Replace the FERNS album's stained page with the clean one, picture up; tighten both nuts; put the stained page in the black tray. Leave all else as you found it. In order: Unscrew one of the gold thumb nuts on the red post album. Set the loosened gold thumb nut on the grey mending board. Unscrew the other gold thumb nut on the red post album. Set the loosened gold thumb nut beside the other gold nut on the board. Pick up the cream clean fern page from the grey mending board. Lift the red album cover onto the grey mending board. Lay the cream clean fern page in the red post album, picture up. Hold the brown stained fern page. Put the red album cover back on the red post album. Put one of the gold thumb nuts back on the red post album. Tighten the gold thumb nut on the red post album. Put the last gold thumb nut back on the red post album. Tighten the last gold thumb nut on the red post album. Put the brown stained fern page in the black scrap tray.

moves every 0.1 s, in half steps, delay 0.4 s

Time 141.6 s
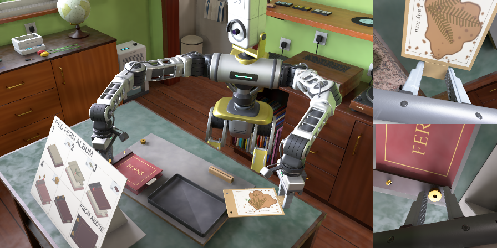C533 R429704497500600500503500400030e450646566 L578698442500600500495500600039e618635502

R498500501500456500500
R500500500
hold
R500500500500528500500
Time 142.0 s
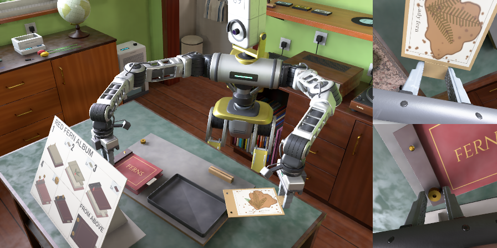C533 R429704496500600500575500434020e449647566 L578698442500600500495500600039e618635502

R500500500500576500500
R500500500500606500500
R500500500500616500500e501494502
R500500500500618500500
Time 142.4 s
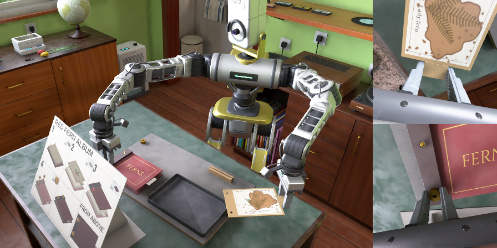C533 R429704496500600500573500431020e449647566 L578698442500600500495500600039e618635502

R500500500500618500500
R500500500500616500500
R500500500500616500500
R500500500500618500500
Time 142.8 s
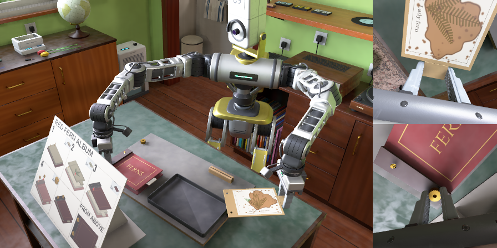C533 R429704496500600500496500400020e450646566 L578698442500600500495500600039e618635502

R500500500500618500500e501492497
R500500500500618500500
R500500500500618500500
R500500500500616500500
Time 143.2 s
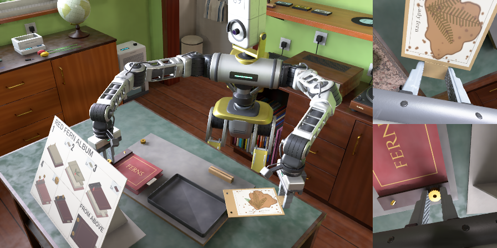C533 R429704496500600500420500440020e449646566 L578698442500600500495500600039e618635502

R500500500500616500500
R500500500500618500500
R500500500500618500500
R500500500500590500500
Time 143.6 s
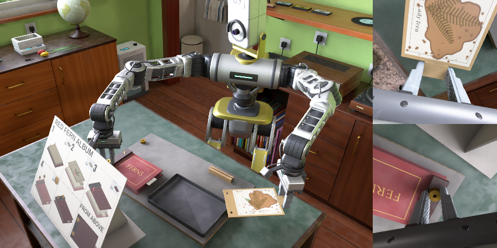C533 R429704496500600500403500525020e450645566 L578698442500600500495500600039e618635502

R500500500500542500500
R500500500500512500500
hold
hold
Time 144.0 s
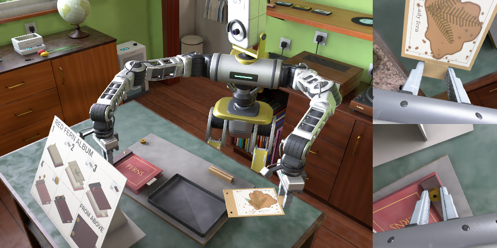C533 R429704496500600500451500587020e450645566 L578698442500600500495500600039e618635502

R500502500500520500500e502492499
R500502500500542500500
R500502500500552500500
R500502500500552500500
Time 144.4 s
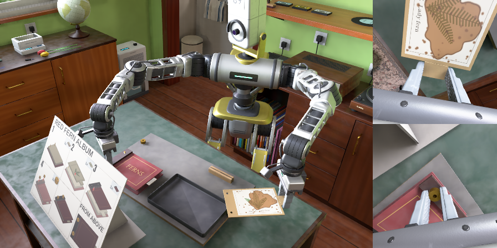C533 R429704496500600500456500590020e450645566 L578698442500600500495500600039e618635502

R500502500500552500500
R500502500500552500500
R500502500500552500500
R500502500500552500500
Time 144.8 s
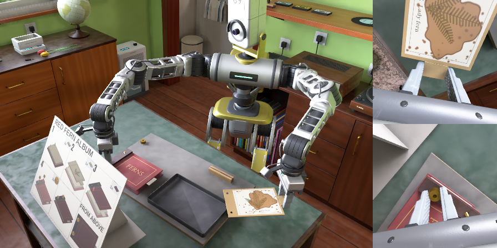C533 R429704496500600500491500600020e450644565 L578698442500600500495500600039e618635502

R500502500500552500500
R500502500500552500500
R500502500500552500500
R500500500500496500500
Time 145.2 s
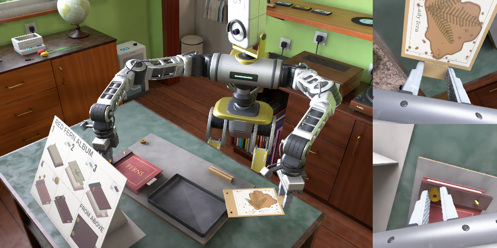C533 R429704496500600500530500595020e450644565 L578698442500600500495500600039e618635502

hold
hold
hold
hold
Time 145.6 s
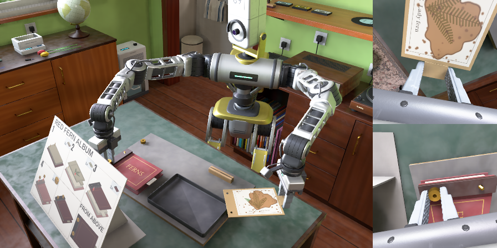C533 R429704496500600500550500587020e450644565 L578698442500600500495500600039e618635502

R498500501500520500500
R498502501500542500500
R500502500500552500500
R500502500500554500500
R500502500500552500500
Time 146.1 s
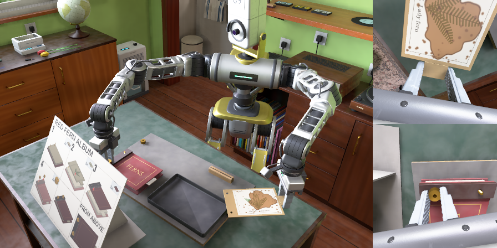C533 R429704496500600500551500586020e450644565 L578698442500600500495500600039e618635502

R500502500500552500500
R500502500500552500500
R500502500500546500500
R500500500500530500500
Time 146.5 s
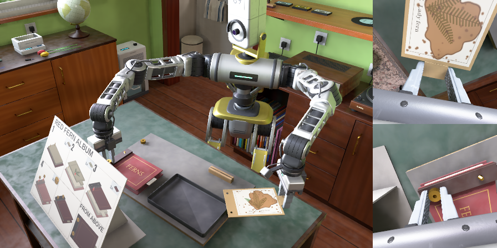C533 R429704497500600500580500560020e450644565 L578698442500600500495500600039e618635502

hold
hold
R500500500500504500511
hold
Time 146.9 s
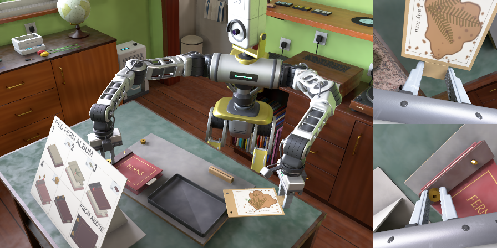C533 R429704497500600500594500533019e450643565 L578698442500600500495500600039e618635502

R500500500500502500500
hold
R500500500500498500500
R500492500500486500500
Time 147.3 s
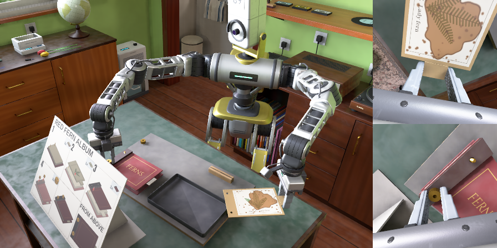C533 R429704497500600500595500532030e450643565 L578698442500600500495500600039e618635502

R501484502500472500500
R504476505500450500500
R509474514500428500500
R519482532500408500500
R530494547500396500500e472488562
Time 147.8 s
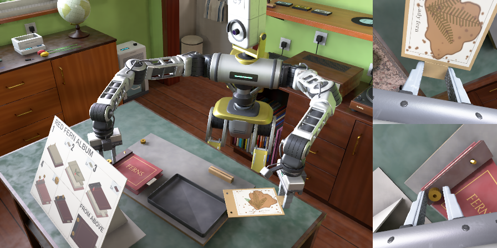C533 R429702497500600500591500542030e450643566 L578698442500600500495500600039e618635502

R538502557500390500500
R539504561500388500500
R536504560502392499500
R538506559502396499500
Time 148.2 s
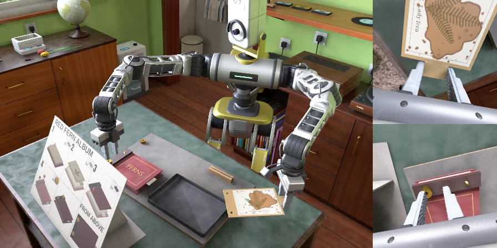C533 R433699503499600500546500589030e446640574 L578698442500600500495500600039e618635502

R540506558501392497500
R539506561501388497500
R539506563500388500500e492508559
R539506561500388500500
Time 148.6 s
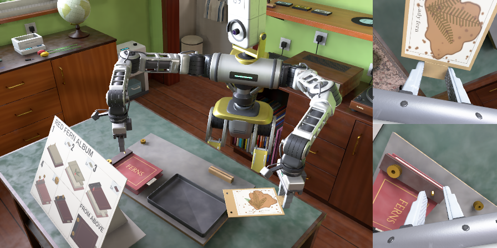C533 R442700516499600500465500594030e440642589 L578698442500600500495500600039e618635502

R538504557502394499500
R534506552502406499500
R526504540501428497500
R515502527502452499500
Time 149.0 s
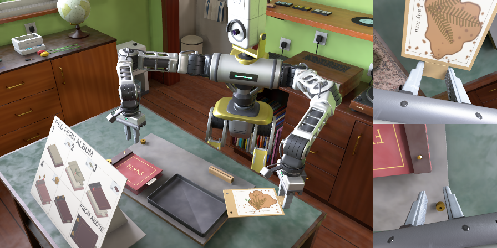C533 R450701530499600499406500535030e438645602 L578698442500600500495500600039e618635502

R508502512500474500500
hold
hold
R500500500
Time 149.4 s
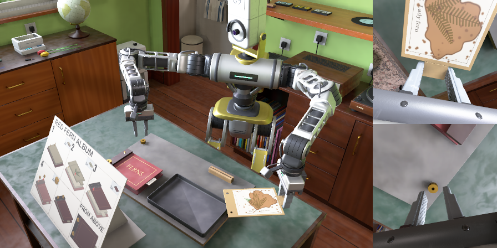C533 R456702539500600500402500479030e438648609 L578698442500600500495500600039e618635502

R500502500
R500514500
R499528498
R500536500
R500536500
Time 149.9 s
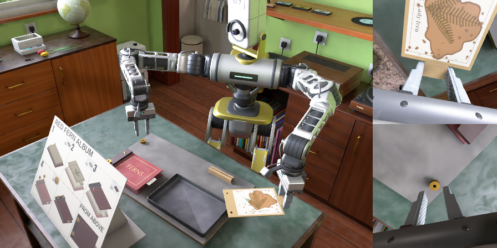C533 R456702540500600500403500476030e438648610 L578698442500600500495500600039e618635502

R500530500
R500520500
R500510500
hold
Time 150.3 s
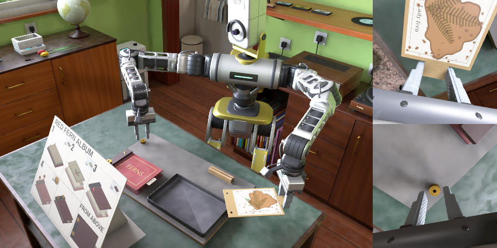C533 R456709539500600500403500476030e438649609 L578698442500600500495500600039e618635502

R500500500
R500500500500500500487
hold
hold
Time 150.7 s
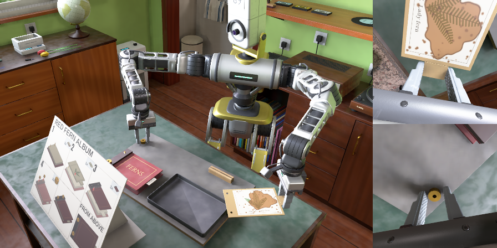C533 R456712539500600500403500476030e438650609 L578698442500600500495500600039e618635502

hold
hold
R500500500500500500495
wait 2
R500488500500486500500
R500476500500470500500
R499462498500450500500
R498454494500434500500
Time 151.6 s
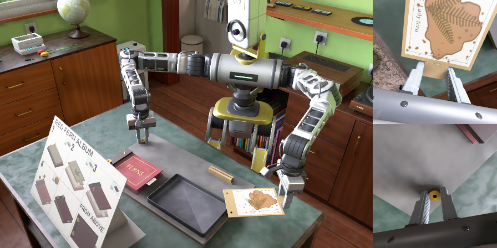C533 R456712539500600500403500476020e438650609 L578698442500600500495500600039e618635502

R493456485500420500500e501484485
R486464475500410500500e501480477
R479474461500400500500e501482464
R474482452500392500500e502482455
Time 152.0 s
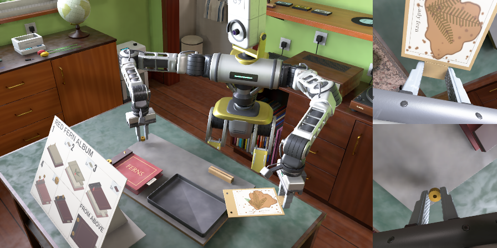C533 R456706539500600500414500449020e438649609 L578698442500600500495500600039e618635502

R472484448500390500500
R472484448500390500500
R474484452498392501500
R474486454498396501500
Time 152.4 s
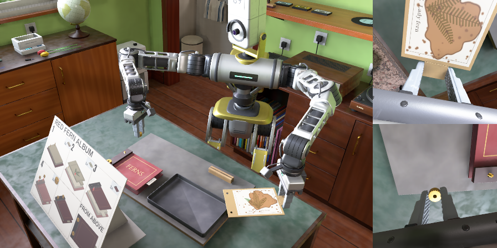C533 R453698532501600500469500405020e438645602 L578698442500600500495500600039e618635502

R475486456499402503500e510486459
R477486457501408502500e512486458
R482488466500428500500e509494470
R489494478500452500500e506498479
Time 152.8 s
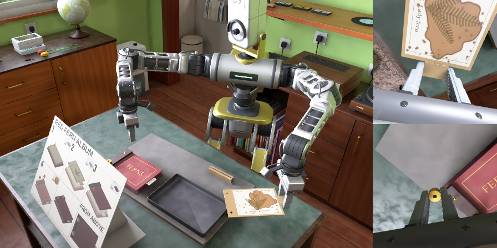C533 R447695521501600500548500413020e440643592 L578698442500600500495500600039e618635502

R492498490498474501500e503494491
Re500498500
hold
hold
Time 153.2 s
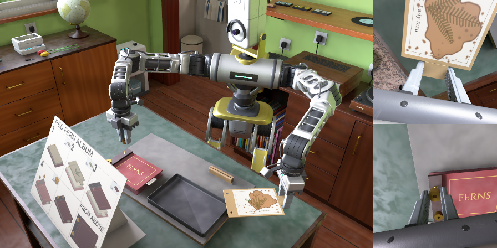C533 R442692513500600501590500456020e442641584 L578698442500600500495500600039e618635502

R500514500
R500528500
R501538502
R501538502
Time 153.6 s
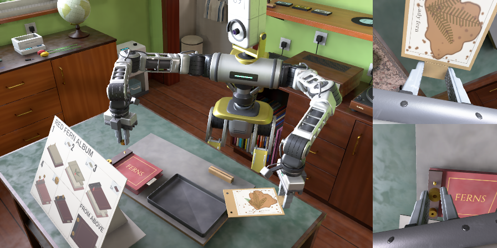C533 R442692512500600500593500463020e442641584 L578698442500600500495500600039e618635502

R500530500
R500520500
R500512500
R500508500500508500500
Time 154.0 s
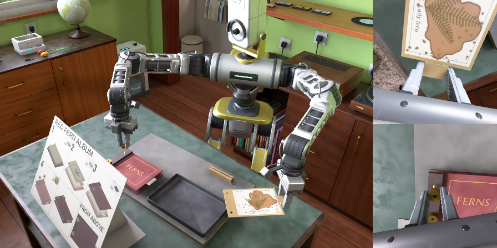C533 R442699512500600500593500463020e441643585 L578698442500600500495500600039e618635502

R500504500500550500500
R500502500500594500500
R500502500500612500500e501494497
R500502500500616500500
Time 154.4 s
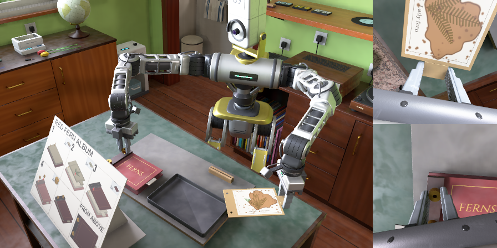C533 R442703512500600500592500462020e441644584 L578698442500600500495500600039e618635502

R500502500500618500500
R500502500500618500500
R500502500500618500500e501496502
R501502502500618500500
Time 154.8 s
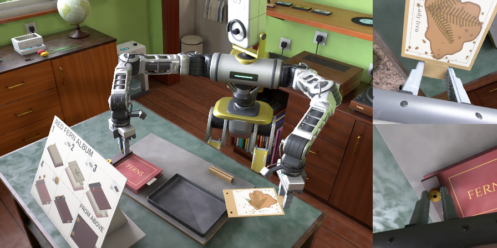C533 R442703512500600500547500412020e442643584 L578698442500600500495500600039e618635502

R501502502500618500500
R501502502499616498500e500494500
R501502502499616498500
R501502502500618500500
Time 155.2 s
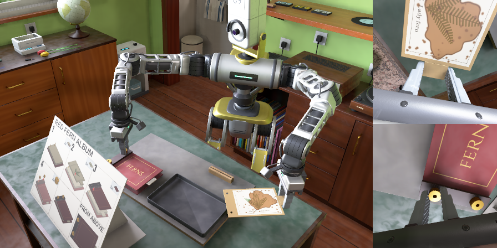C533 R442703512500600500460500408020e442643584 L578698442500600500495500600039e618635502

R501502502502618499500
R501502502502618499500
R501502502500618500500e502490499
R501502502500618500500
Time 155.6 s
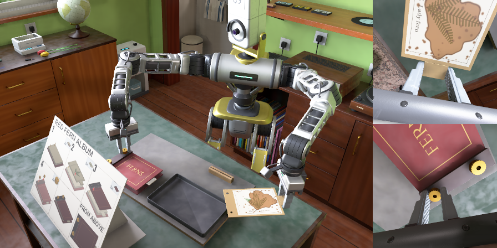C533 R442703512500600499403500474020e442642584 L578698442500600500495500600039e618635502

R501502502502618499500
R501502502501616497500
R503502501500616500500
R503502501500618500500
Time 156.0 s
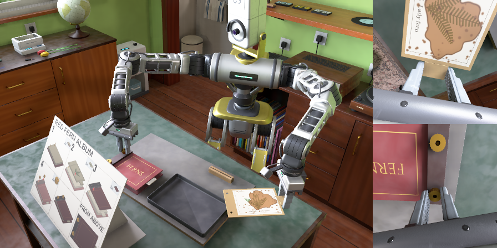C533 R442703512500600499420500559020e442641584 L578698442500600500495500600039e618635502

R503502501499618498500e501492497
R503502501499618498500
R503502501500618500500
R503502501502608499500
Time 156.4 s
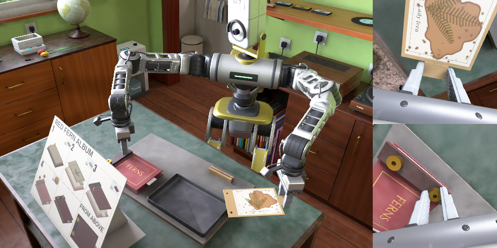C533 R442703512499600500496500600020e442641584 L578698442500600500495500600039e618635502

R500502500500566500500
R500502500500524500500
hold
hold
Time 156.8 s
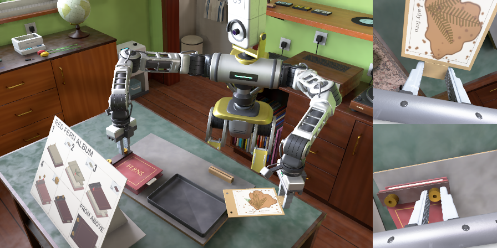C533 R442703512499600500575501566020e442640584 L578698442500600500495500600039e618635502

R500502500500498500510
R500500500500490500500
R500500500500450500500
R502498499500406500500e500500500
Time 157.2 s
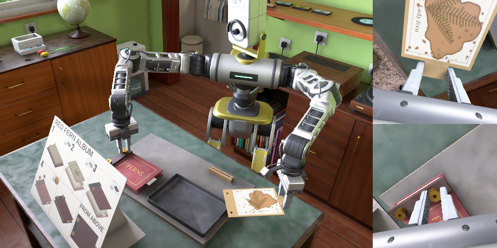C533 R442703512499600500587501550020e442640584 L578698442500600500495500600039e618635502

R500498500500386500500
R500498500500382500500
R500500500500382500500e500500500
R500500500500382500500
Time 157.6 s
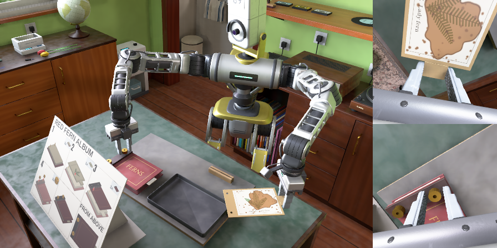C533 R442703512500600500571500571030e442640584 L578698442500600500495500600039e618635502

R499500498500384500500
R500500500500384500500
R500500500500382500500
R500500500500382500500e500500500
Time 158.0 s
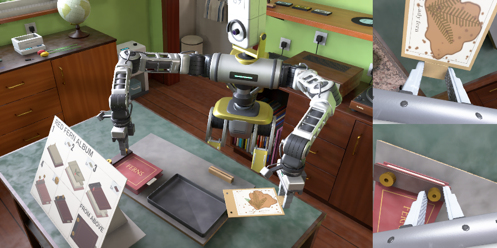C533 R442703512500600500489500599030e442641584 L578698442500600500495500600039e618635502

R500502500500382500500
R500500500500382500500
R500500500500384500500
R500500500500384500500
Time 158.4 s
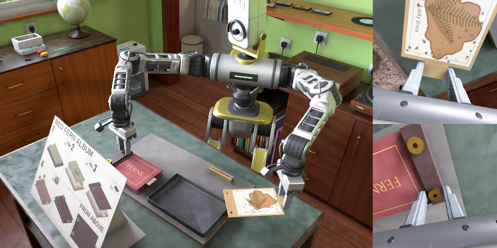C533 R442703512500600500416500554030e442642584 L578698442500600500495500600039e618635502

R500500500500382500500e501496502
R500500500500382500500
R500498500500382500500
R498500501500382500500
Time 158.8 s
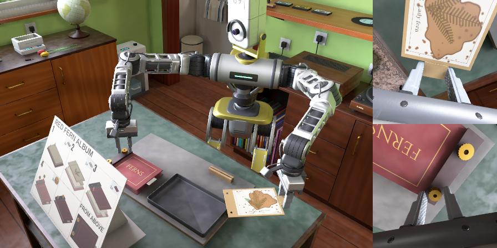C533 R442703512500600500405500468030e442643584 L578698442500600500495500600039e618635502

R500500500500384500500
R500502500500384500500
R500500500500382500500e501498496
R500500500502382499500
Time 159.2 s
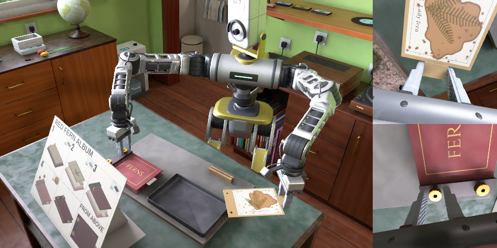C533 R442703512500600500466500406030e442643584 L578698442500600500495500600039e618635502

R500500500500382500500
R500500500500390500486
R500500500500432500500
R500500500
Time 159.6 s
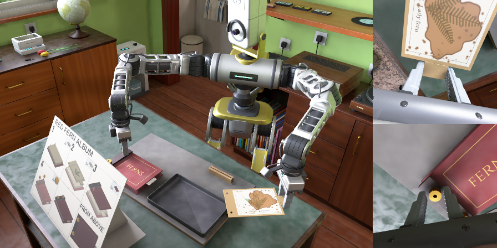C533 R442703512500600500552500415030e442644584 L578698442500600500495500600039e618635502

hold
R500500500500508500500
R500500500500550500500
R500500500500594500500e501490497
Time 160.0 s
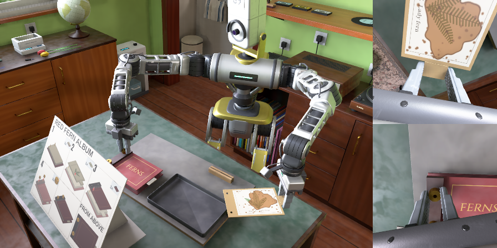C533 R442703512500600500593500463020e441645584 L578698442500600500495500600039e618635502

R500500500500614500500
R500500500500616500500
R500500500500618500500
R500500500500618500500
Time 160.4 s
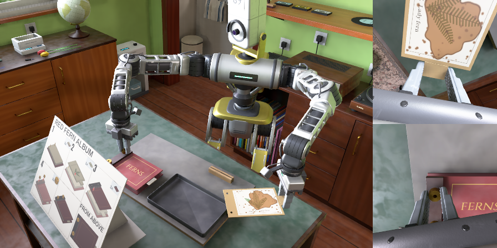C533 R442703512500600500580500440020e441644584 L578698442500600500495500600039e618635502

R500500500500618500500e501494502
R500500500500618500500
R501500502500618500500
R501500502500616500500
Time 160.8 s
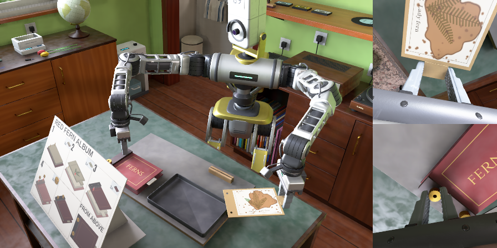C533 R442703512500600500503500400020e441644584 L578698442500600500495500600039e618635502

R501500502500616500500e501492497
R501500502500618500500
R501500502502618499500
R501500502502618499500
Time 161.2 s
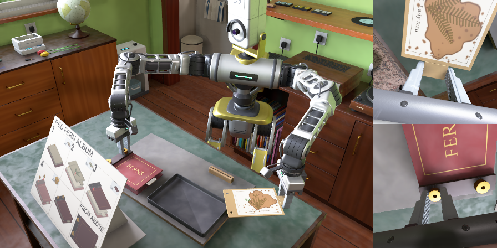C533 R442703512500600500424500435020e442643584 L578698442500600500495500600039e618635502

R501500502500618500500
R500500500500618500500e502490499
R500500500500618500500
R500500500500616500500
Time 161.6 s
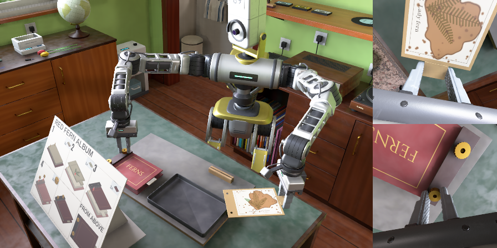C533 R442703512500600500402500518020e442642584 L578698442500600500495500600039e618635502

R500500500500616500500
R500500500500618500500
R500500500500618500500
R500500500500618500500e503490495
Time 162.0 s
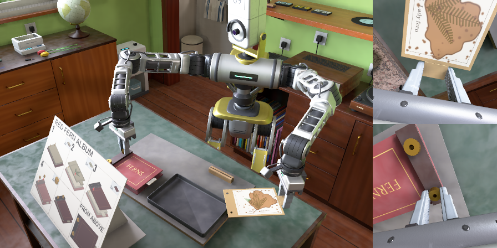C533 R442703512500600500453500588019e442641584 L578698442500600500495500600039e618635502

R500500500500618500500
R500500500500610500511
R501500502500568500500
hold
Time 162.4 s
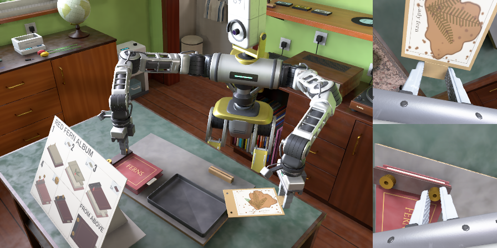C533 R442703512500600500539500592019e442640584 L578698442500600500495500600039e618635502

hold
R501500502500500500500
hold
hold
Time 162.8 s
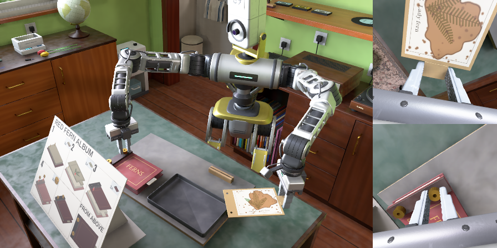C533 R442703512500600500587500550019e442640584 L578698442500600500495500600039e618635502

hold
R499500498500490500500
R499500498500450500500
R500500500500406500500
